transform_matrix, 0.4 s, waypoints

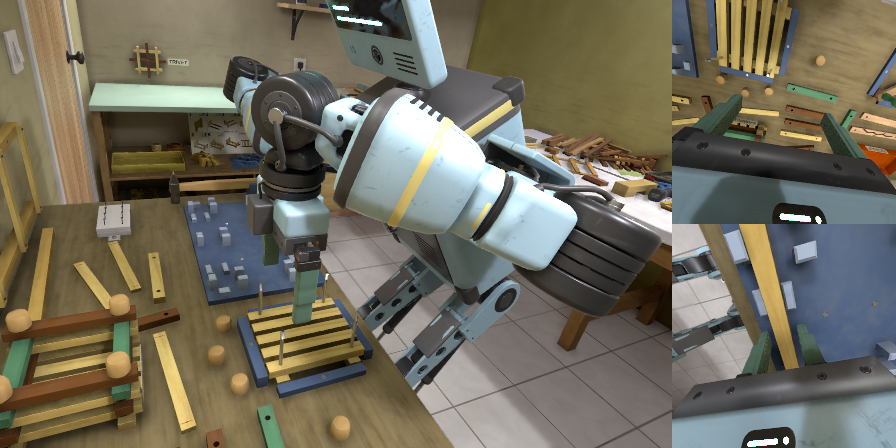R 349 -45 30, 1 0 -100, 100 -1 1, 37. L 500 329 209, 0 0 -100, 0 100 0, 110. Base. Camera 644 719 505, -41 -79 -45, -91 41 11
right matrix: 0.009 1.000 0.005 0.349 1.000 -0.009 -0.001 -0.045 -0.001 0.005 -1.000 0.030; gripper: 0.037
left matrix: -1.000 -0.002 0.005 0.500 -0.002 1.000 0.000 0.329 -0.005 0.000 -1.000 0.209; gripper: 0.110
base: 0.000 0.000 0.000

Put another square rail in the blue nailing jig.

right matrix: 0.009 1.000 0.006 0.349 1.000 -0.009 -0.002 -0.045 -0.002 0.006 -1.000 0.039; gripper: 0.038
